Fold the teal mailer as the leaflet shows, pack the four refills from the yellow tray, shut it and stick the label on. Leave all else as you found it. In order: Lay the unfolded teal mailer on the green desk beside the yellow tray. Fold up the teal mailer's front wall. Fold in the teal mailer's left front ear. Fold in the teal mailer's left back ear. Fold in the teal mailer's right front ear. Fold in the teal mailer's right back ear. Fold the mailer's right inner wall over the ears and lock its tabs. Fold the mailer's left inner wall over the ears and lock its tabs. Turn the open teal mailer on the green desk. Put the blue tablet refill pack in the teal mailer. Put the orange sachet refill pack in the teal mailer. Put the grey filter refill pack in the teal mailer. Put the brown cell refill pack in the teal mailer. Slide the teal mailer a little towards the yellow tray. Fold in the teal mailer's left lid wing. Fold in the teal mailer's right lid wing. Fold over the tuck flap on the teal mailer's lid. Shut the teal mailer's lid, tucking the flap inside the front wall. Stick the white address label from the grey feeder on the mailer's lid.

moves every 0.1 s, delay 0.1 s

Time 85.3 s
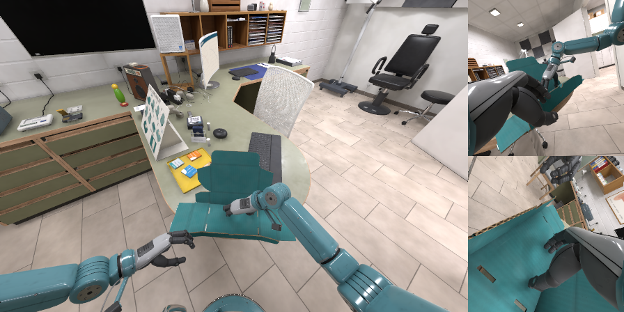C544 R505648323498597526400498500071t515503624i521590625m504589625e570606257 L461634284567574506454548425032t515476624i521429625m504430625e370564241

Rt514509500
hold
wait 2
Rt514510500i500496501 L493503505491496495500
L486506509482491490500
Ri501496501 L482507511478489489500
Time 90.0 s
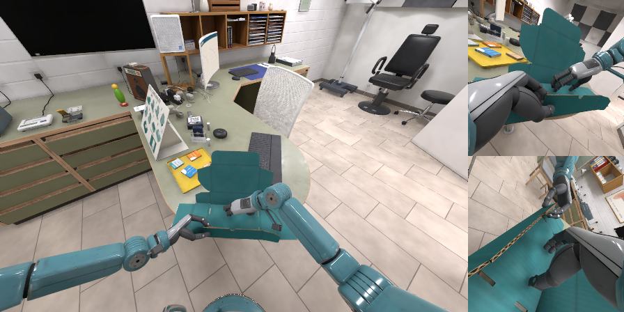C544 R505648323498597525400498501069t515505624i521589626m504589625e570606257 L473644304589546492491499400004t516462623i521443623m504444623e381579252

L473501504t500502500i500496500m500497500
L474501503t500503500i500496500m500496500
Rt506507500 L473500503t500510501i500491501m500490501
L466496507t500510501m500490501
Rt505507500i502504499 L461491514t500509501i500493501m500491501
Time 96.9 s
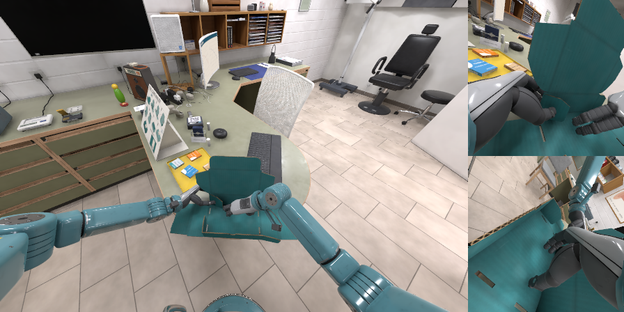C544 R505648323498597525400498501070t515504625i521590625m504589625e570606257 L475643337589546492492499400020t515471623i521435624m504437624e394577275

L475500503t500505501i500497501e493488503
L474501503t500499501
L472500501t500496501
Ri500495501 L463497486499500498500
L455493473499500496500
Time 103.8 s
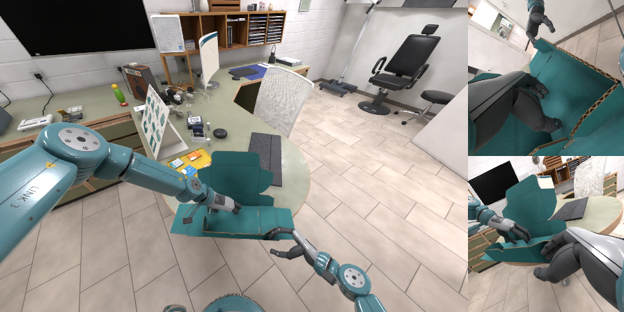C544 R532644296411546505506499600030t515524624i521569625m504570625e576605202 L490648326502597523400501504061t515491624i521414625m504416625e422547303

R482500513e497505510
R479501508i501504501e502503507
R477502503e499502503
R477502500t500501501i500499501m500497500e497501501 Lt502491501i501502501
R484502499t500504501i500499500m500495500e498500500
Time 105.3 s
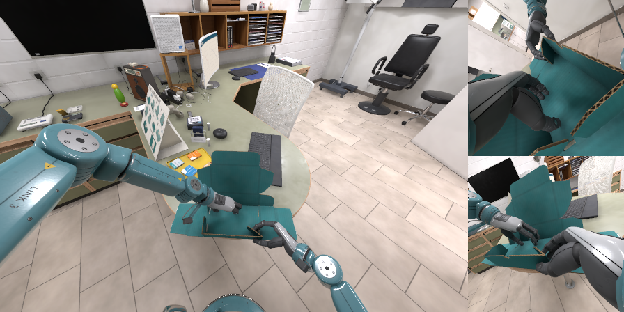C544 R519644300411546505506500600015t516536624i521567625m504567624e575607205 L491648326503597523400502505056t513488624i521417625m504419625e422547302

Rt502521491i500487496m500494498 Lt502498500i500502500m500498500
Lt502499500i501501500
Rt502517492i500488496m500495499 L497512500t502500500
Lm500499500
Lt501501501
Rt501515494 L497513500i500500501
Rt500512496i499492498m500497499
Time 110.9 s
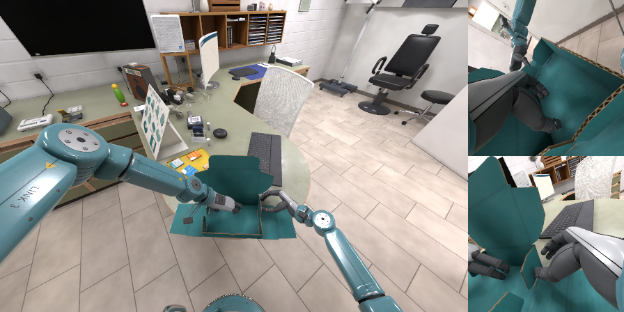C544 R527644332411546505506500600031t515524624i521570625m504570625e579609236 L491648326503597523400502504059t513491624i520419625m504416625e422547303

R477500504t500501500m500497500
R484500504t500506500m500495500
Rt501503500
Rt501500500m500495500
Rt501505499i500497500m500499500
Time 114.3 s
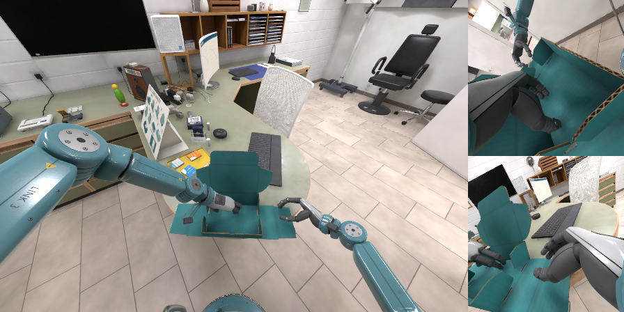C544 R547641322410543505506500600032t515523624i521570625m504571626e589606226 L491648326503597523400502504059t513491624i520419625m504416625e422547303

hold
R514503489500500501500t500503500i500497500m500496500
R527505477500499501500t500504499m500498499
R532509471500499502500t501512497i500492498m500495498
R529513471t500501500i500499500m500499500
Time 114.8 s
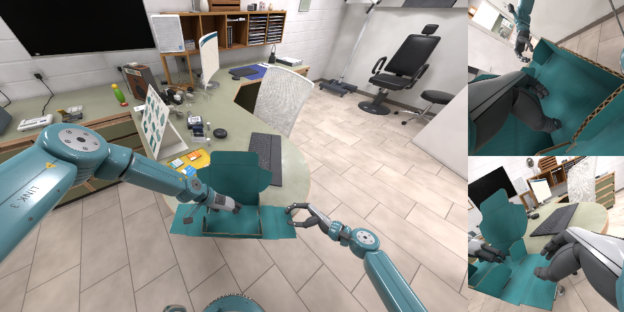C544 R556643314409542505505500600024t515528624i521566625m504568625e591604220 L490648326503597523400502504059t513491624i520419625m504416625e422547303

R525518470500499502500t501507499i500495499m500497500
R522522471t500496502i500502501m500500501
R514529480499500501500t500503500i500497500m500499500
R504533492499500501500t500496501i500503501
R492527499500500503500
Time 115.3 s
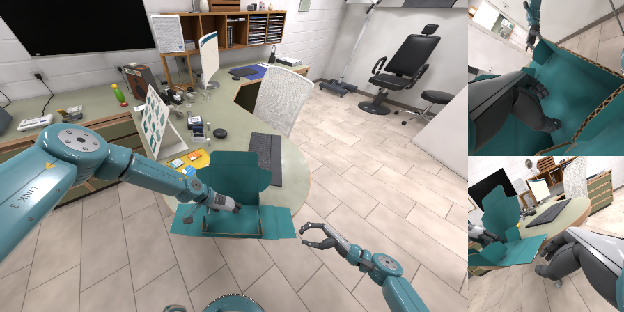C544 R565656302408539505505500600019t515530624i521564625m504566625e589605217 L491648326503597523400502504059t513491624i520419625m504416625e422547303

R481516501500500505500
R470504501500500504500i500501500
R466495502500500503500t500498500i500501500m500501500
R476487501503498502500
R490480501507497502500t500498500i500502500m500503500
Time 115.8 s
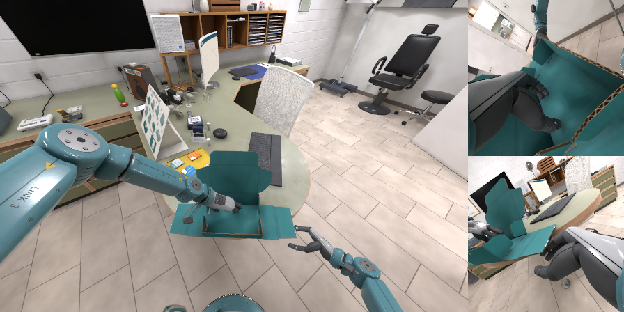C544 R552656302406533504504498600025t515527624i521567626m504567625e582607217 L491648326503597523400502504059t513491624i520419625m504416625e422547303

R494475503513496503500t500497500i500503500m500503500
R489473506517495504500
R485474508524493505500t500496500i500506499m500504500
R483478509529492505500t500498500i500505499m500502500
R479482511532493506500t500495500i500509500m500505500e490505531
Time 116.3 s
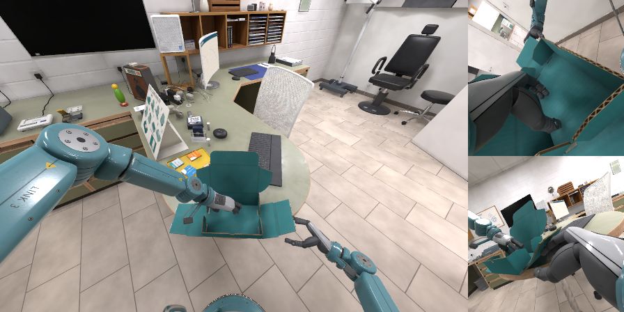C544 R546643304403524505495462593033t515523624i521571624m504571625e577609221 L491648326503597523400502504059t513491624i520419625m504416625e422547303

R475485512533493506500t500497500m500502500e492503537
R474490514533494504500t500494500i500510500m500505500e489501545
R475493516532494503500t500497500i500507500m500503500e486498552
R475493517531495501500t500496500i500507500m500504500e488495552
R477491516528495498500i500505500m500503500
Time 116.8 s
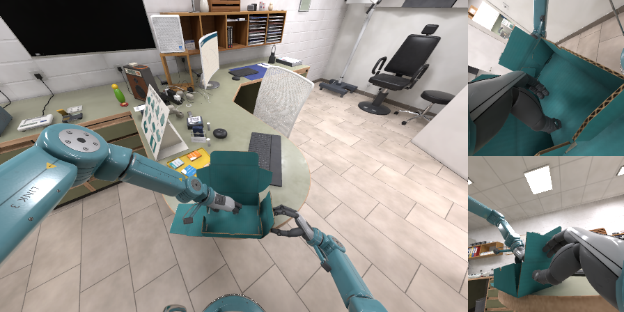C544 R533636311401514506492416554046t515517624i521580625m504577625e571609245 L491648326503597523400502504059t513491624i520419625m504416625e422547303

R484492513523497493500t500495500i500507500m500505500
R492495510518498488500e507496508
R495496507515499486500i500500501m500504500e512498498
R495496507515499485500t500497500m500504500
R494497507516499484500t500496500i500498501m501505500
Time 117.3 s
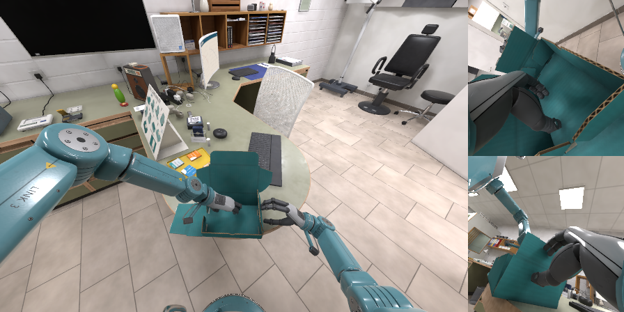C544 R527634316405530509472406522056t515512624i521585625m504582625e574607250 L490648326503597523400502504059t513491624i520419625m504416625e422547303

R494499507516499484500m500503500
R494499508516499484500m500501500
R494499508516499483500
R494501507516500483500
R494503507515500484500
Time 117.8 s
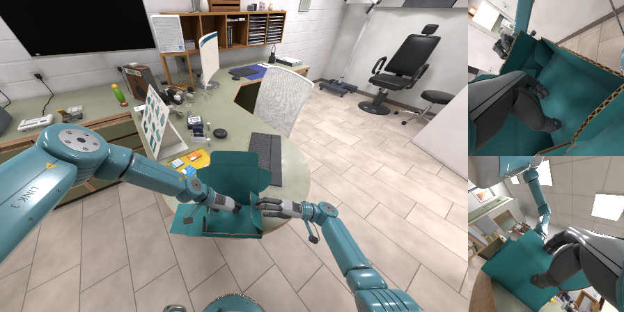C544 R525633319418553520445417494061t515509624i521586626m504585625e577607249 L491648326503597523400502504059t513491624i520419625m504416625e422547303

R494503506513500485500i500498499
R495503506512499486500
R497503504508500491500
Ri500497500
Ri500496500
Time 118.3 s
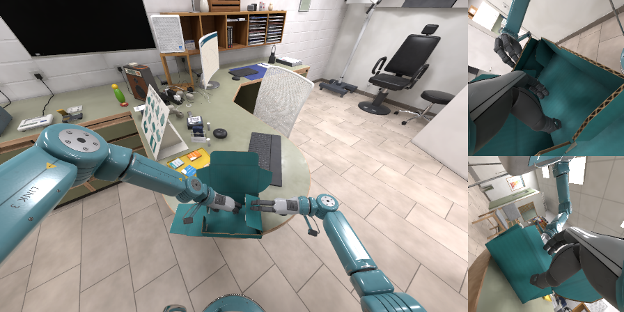C544 R524634321428563530431431479061t515509624i521586625m504585625e579607247 L491648326503597523400502504059t513491624i520419625m504416625e422547303

hold
L500499501t502500500
Ri500495501 L498490497t502505501i501493502m500495501
L497481492499499498500t501515500i501486501m500485501
Ri500495501 L490478492495491495500t501518499i500480499m500480500
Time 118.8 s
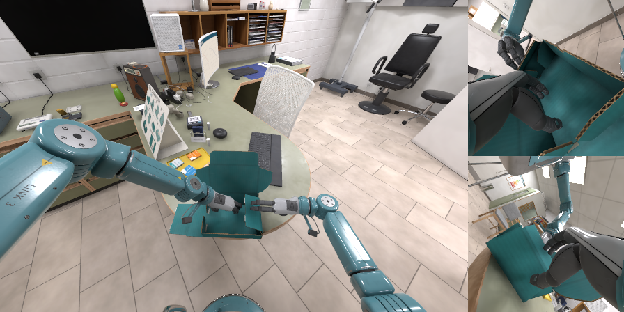C544 R523634321428563530431431480061t515509624i521586625m504585625e579607246 L490644324503597522400503504071t515496625i521411627m504410626e420543302

Ri500495500 L485480497489482491500t500516498i500486498m500483499
L483483500486477488500i500491498
L483485499486476487500i500497499
L483485499486477488500
Ri501496500 L482485499486477488500
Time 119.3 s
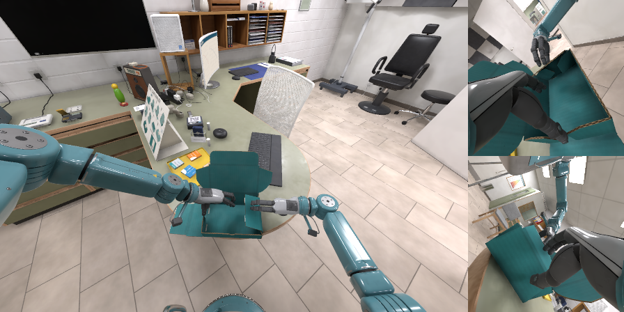C544 R523634321428563530431431480060t515509624i521584625m504585625e579607247 L482635322518598504409518464096t515512623i521395624m504394625e401544294

L483486499486477488500
L482489498487477488500
L483493498487477488500
Ri500497500 L483498498486477488500
L482502499486477488500
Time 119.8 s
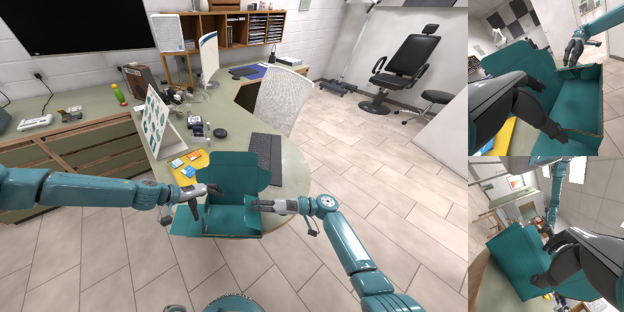C544 R523634321428563530431431480060t515509624i521583626m504585625e579607247 L474629321540591492437521425096t515512623i521394624m504394625e386551281

L482503498487477488500
L482504497487476488500
Ri500498500 L482506497487476488500
L482510498487477488500
L481514498487478488500
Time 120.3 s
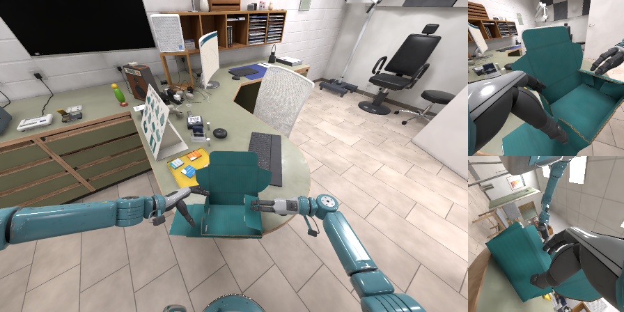C544 R523634321428563530431431480060t515509624i521584626m504585625e579607247 L465631319562578493479509403096t515512623i521394624m504394625e377563264

L480521498491483491500
L480526499495490495500
L488519499
L496507500
L500501500500500500500
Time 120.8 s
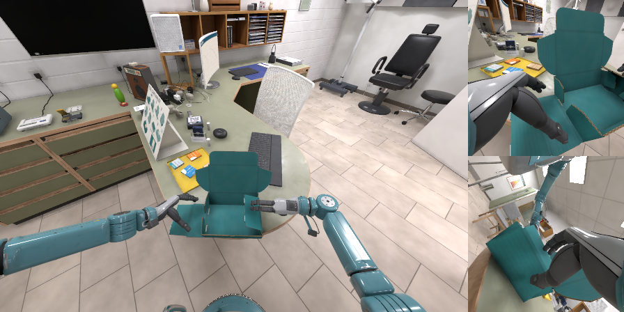C544 R523634321428563530431431480060t515509624i521584626m504585625e579607247 L458640319570571498496501400096t515512623i521394624m504394625e376570255

Ri501499499
hold
hold
L501499500
Ri500498501 L502499500
hold
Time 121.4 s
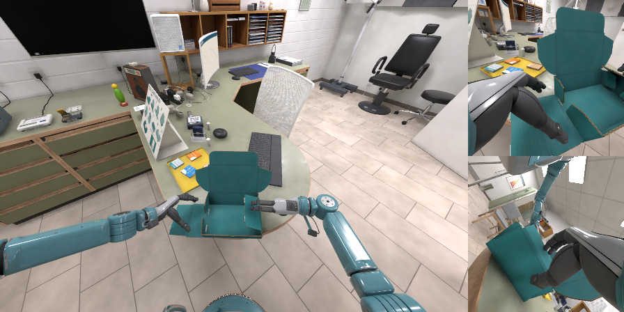C544 R524635321428563530431431480060t515509624i521584625m504585625e579607247 L458640319570572498496501400096t515512623i521394624m504394625e376570255

hold
hold
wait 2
Le500505494
Le501509490
Le502510489
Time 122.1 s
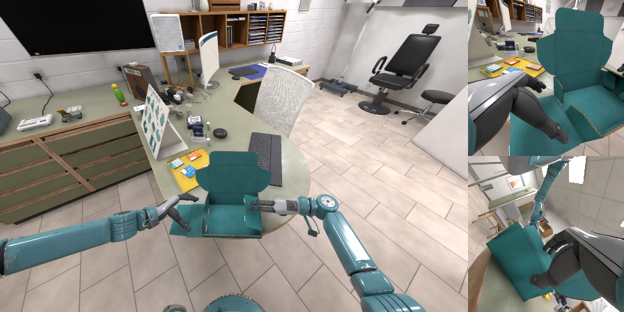C544 R524635321428563530431431480060t515509624i521584625m504585625e579607246 L458640319570572497496500400096t515512623i521394624m504394625e377572253

Le502509490
L499500500e502510489
Le503511488
Le504513487
Le506515486
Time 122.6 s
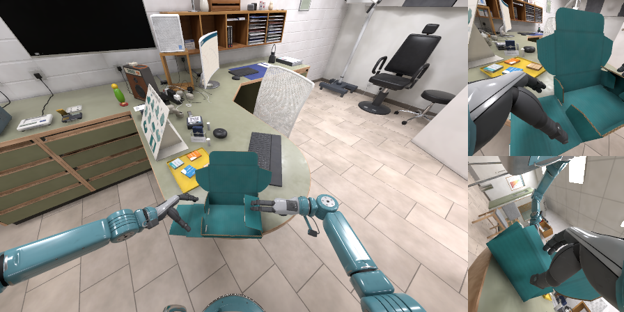C544 R524635321428563530431431480060t515509624i521584626m504585625e579607247 L458640319570571497496500400096t515512623i521394624m504394625e378578247

Le508517484
Le511519482
Le514522479
Le519525478
Le524528477
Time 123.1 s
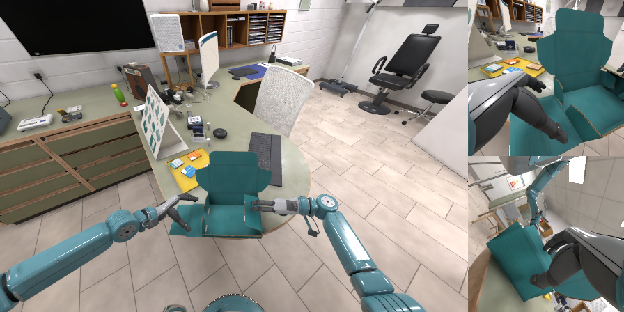C544 R524635321428563530431431480060t515509624i521584626m504585625e579607247 L458640319570571497496500400096t515512623i521394624m504394625e385588237

Le529529476
Le535530477
Le541529480
Le531520487
hold
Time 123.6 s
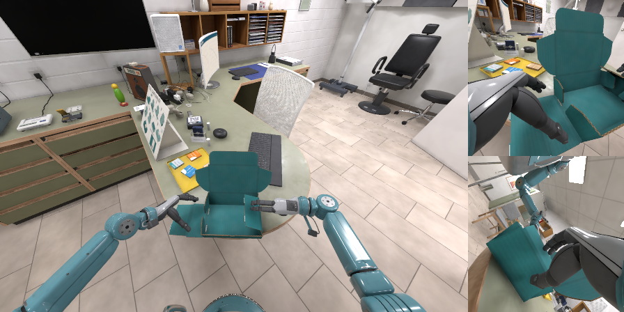C544 R524635321428563530431431480060t515509624i521584626m504585625e579607247 L458640319570571497496500400096t515512623i521394624m504394625e402602227

hold
hold
Ri500499499 Lt500502499i500498499
Lt501509496i500490495m500494497
Lt500516491i500484491m500489493
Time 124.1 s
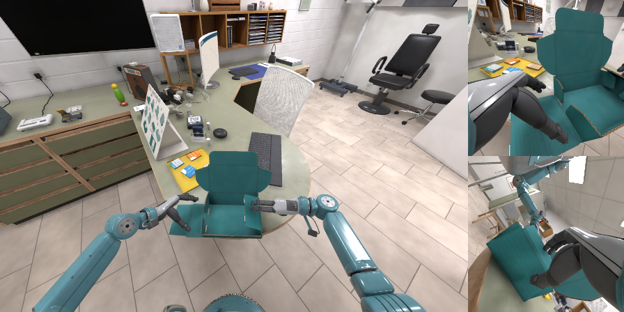C544 R524635321428563530431431480060t515509624i521585625m504585625e579607246 L458640319570571497496501400096t515514622i521393624m504392625e402602227

Lt502521486i500478484m500481487
Lt499516488i500482486m500482486
Ri501498501 Lt499509491i500489490
Lt499504495i500495494m500493494
Lm500497498
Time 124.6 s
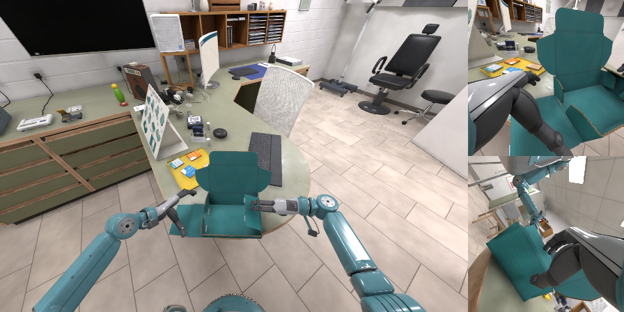C544 R524634321428563530431431480060t515509624i521585625m504585625e579607246 L458640319570572497496501400096t515536607i521371608m504371609e402602227

hold
L505508500500499500500
L512520501499498500500
L517524501
L519521501
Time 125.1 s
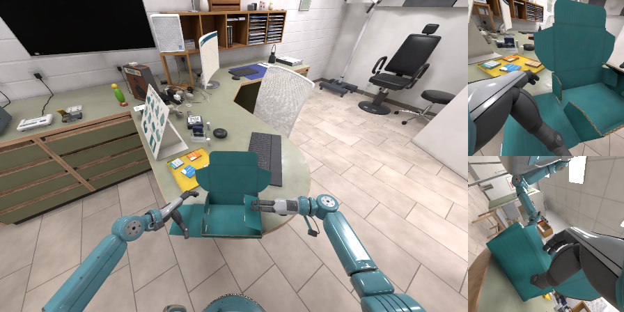C544 R524634321428563530431431480060t515509624i521584625m504585625e579607246 L462646319570571498497500400096t515536606i521370607m504369608e406605227

Ri500498500 L518514500
L515507500
L514502500
L514500500
L513500500
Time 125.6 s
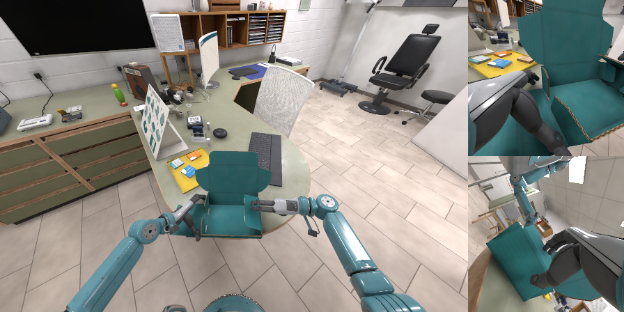C544 R524634321428563530431431480060t515509624i521584625m504585625e579607246 L471650319570571498498500400096t515536606i521370607m504369608e413607228

L512500500
L510499499
L509498499
L506498500
Ri500501500 Li501500501
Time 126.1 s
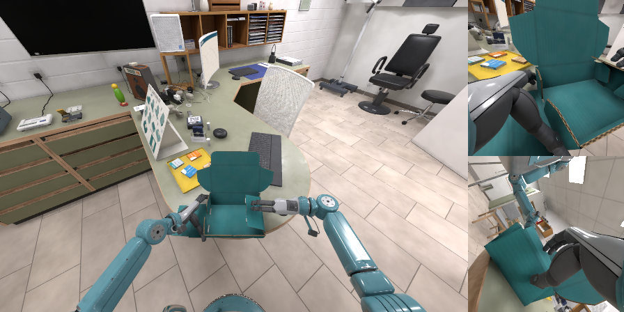C544 R524634321428563530431431480059t515509624i521583625m504585625e579607246 L476649319570571498497500400096t514537606i520370606m504369608e416608228

Lt502500501
Lt502498502m500501501
Lt502495505m500505504
Lt501495505
Lm500505504
Ri501500500 Lt501496504m500505504
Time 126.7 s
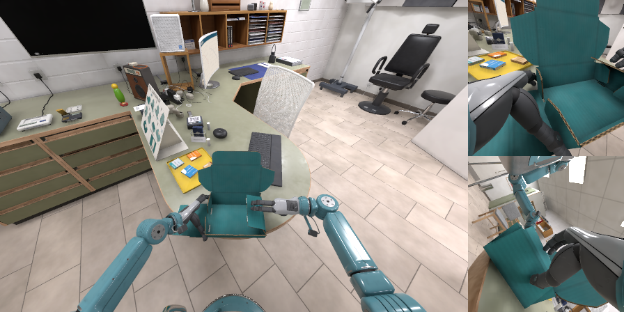C544 R524635321428563530431431480060t515509624i521584625m504585625e579607246 L476649319570571498497500400096t514534609i521370607m504374612e416608228

Lt502496503m500505504
Lt502496503
Rt501501500i501500500 Lt502495503m500502502
hold
hold
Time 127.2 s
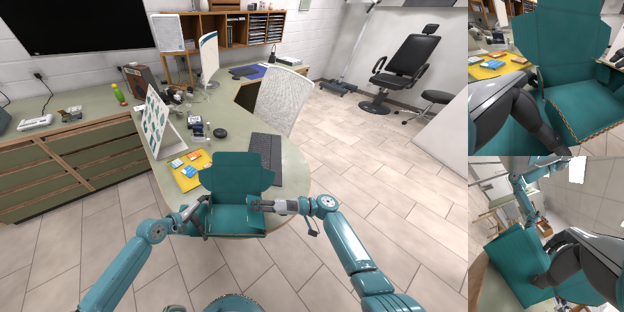C544 R524634321428563530431431480060t515509624i521584625m504585625e579607246 L476649319570571498497500400096t514532611i521369607m504379616e416608228

Lt501497502i500504503m500502501
Lt502492505i500508505m500504501
Lt502485508i500512507m500507502
Lt502485508
Lt502485508i500509505
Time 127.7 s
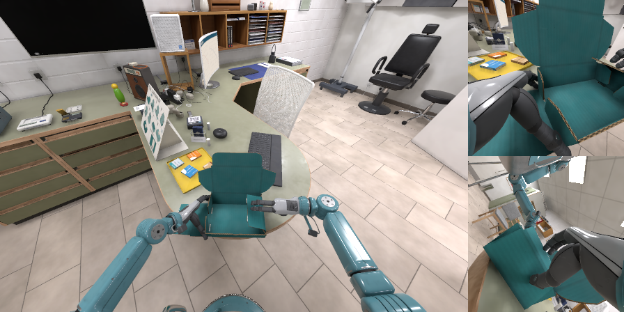C544 R524634321428563530431431480061t515508624i522584625m504585625e579607247 L475649319570571498497500400096t513529613i521374610m504383617e416608228

Rt501502500 Lm500504501
Lt503487507
Rt501503500 Li499507504m500505502
Ri500500501 Lt504487506i499507504m500505502
Rt501504500 Lt504486506i499507504m500506502
